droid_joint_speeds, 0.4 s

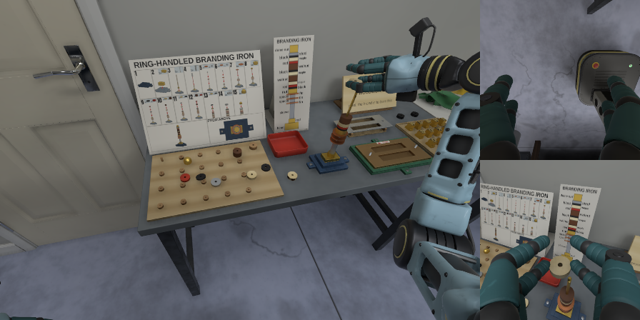R joints 34 30 27 108 58 -89 69, 567 -391 1084, 88 33 -34, 36 -93 1, 24, tips 19 -20 131, 19 20 131, -19 21 131, -19 -21 131. L joints 85 114 -105 143 -105 76 -59, 251 369 789, 0 0 -100, 0 -100 0, 112, tips 19 66 131, 19 -66 131, -19 -66 131, -19 66 131. Torso joints 600. Base. Head -12 45. Camera 132 -17 1302, 69 -15 -71, -21 -98 0

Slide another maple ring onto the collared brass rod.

[-0.07, -0.02, 0.06, -0.03, 0.03, 0.04, -0.09, 0.78, 0.000, 0.000, 0.000, 0.000, 0.000, 0.000, 0.000, 0.000, 0.000, 0.000, 0.000, 0.000, 0.00, 0.00, 0.00, 0.00, 0.00, 0.00, 0.00, 0.00, 0.000, 0.000, 0.000, 0.000, 0.000, 0.000, 0.000, 0.000, 0.000, 0.000, 0.000, 0.000, 0.000, 0.000, 0.000, 0.000, 0.00, 0.00]
